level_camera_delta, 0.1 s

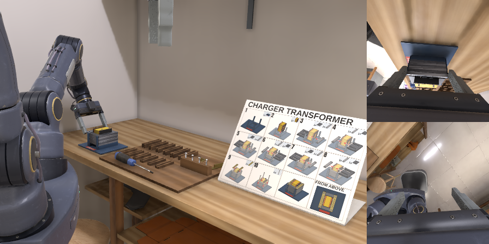R -40 12 615, 0 100 0, 20 0 -98, 110. L -368 422 1501, 42 82 -39, 67 0 74, 96. Base. Camera 493, 1 25 97, 100 -3 0

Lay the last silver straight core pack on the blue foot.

R500500500500500500500 L500504500500500500496 B500500500
